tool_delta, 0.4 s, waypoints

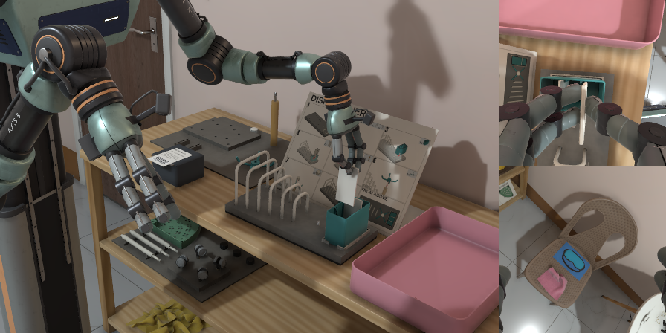R -104 376 647, 52 75 -40, -3 -45 -89, 126, tips 0 -75 146, 12 74 147, -12 74 147. L 245 596 1246, 25 96 -15, -65 5 -76, 0, tips 0 9 145, 12 -8 146, -12 -7 146. Base. Camera 1606, 1 43 90, 100 -1 0

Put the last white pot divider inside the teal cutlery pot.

R500500500500500500500t500500500i500500500m500500500 L490496517500503504501t500488494i500508496m500510495 B500500500
